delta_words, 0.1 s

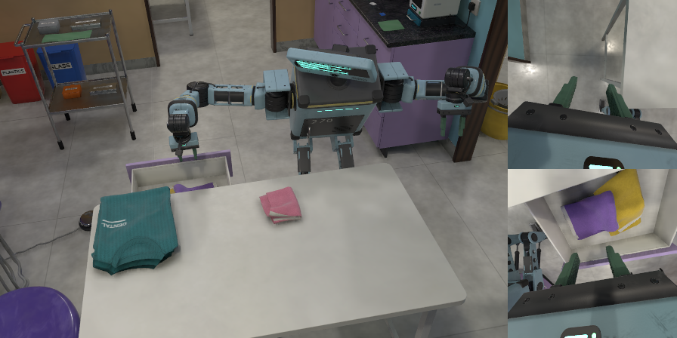R -329 1271 1566, 1 98 22, -99 5 -14, 50. L 696 1144 1500, -1 93 -37, -100 0 3, 55. Base. Camera 2172, -3 65 76, 100 5 0

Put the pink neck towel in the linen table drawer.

R right 12 up 10 away 4 tipaway 3 tipleft 2 open 3 L right 0 tipaway 0
